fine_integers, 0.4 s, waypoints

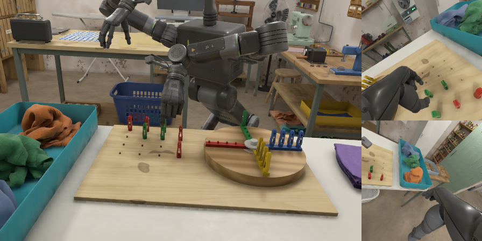R 437 -186 273, 0 0 -100, 100 0 0, 96, tips 15 -12 123, 21 106 124, 4 106 125, -13 107 122, -28 104 102. L 562 174 88, 10 -13 -99, -80 -60 0, 22, tips 15 -21 124, 15 -72 126, 6 -43 74, -10 -41 66, -22 -39 60. Base. Camera 1253 773 510, -72 -55 -42, -62 78 4
43709,-18641,27306,-22218,-22202,-17,9600,1496,-1203,12307,2111,10564,12424,395,10632,12533,-1255,10668,12163,-2815,10435,10223,56180,17425,8809,27386,-13708,2198,2202,1513,-2089,12409,1523,-7242,12552,619,-4340,7416,-1009,-4065,6632,-2155,-3866,5999,0,0,0

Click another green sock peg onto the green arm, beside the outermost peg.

43742,-18669,27286,-22217,-22207,34,9600,1493,-1201,12307,2112,10562,12425,394,10631,12533,-1255,10666,12164,-2816,10434,10224,56141,17583,5669,27386,-13709,2193,1545,1513,-2489,12409,1523,-6742,12552,615,-4354,7440,-1013,-4079,6601,-2129,-3860,6001,17,-24,-2
